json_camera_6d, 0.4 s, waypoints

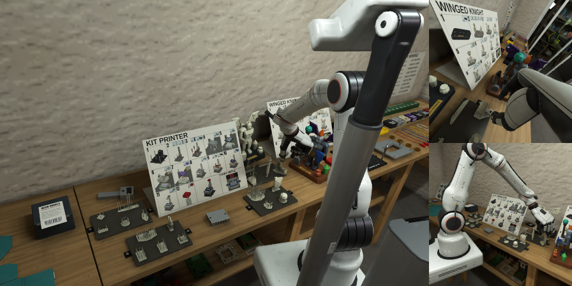R 339 62 1406, -15 77 62, 86 -21 47, 21, tips 21 37 177, 22 96 178, 9 61 105, -14 58 94, -31 56 85. Base. Camera 853, 6 -86 -51
{"arm": {"position": [0.339, 0.062, 1.406], "rotation": [-0.492, -0.604, 0.627, 0.857, -0.212, 0.469], "gripper": 0.021, "thumb": [0.021, 0.037, 0.177], "index": [0.022, 0.096, 0.178], "middle": [0.009, 0.061, 0.105], "ring": [-0.014, 0.058, 0.094], "little": [-0.031, 0.056, 0.085]}, "base": [0.000, 0.000, 0.000]}

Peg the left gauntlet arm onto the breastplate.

{"arm": {"position": [0.333, 0.126, 1.444], "rotation": [-0.492, -0.604, 0.627, 0.857, -0.212, 0.469], "gripper": 0.021, "thumb": [0.020, 0.037, 0.177], "index": [0.021, 0.097, 0.178], "middle": [0.009, 0.061, 0.106], "ring": [-0.014, 0.058, 0.094], "little": [-0.030, 0.055, 0.084]}, "base": [0.000, 0.000, 0.000]}
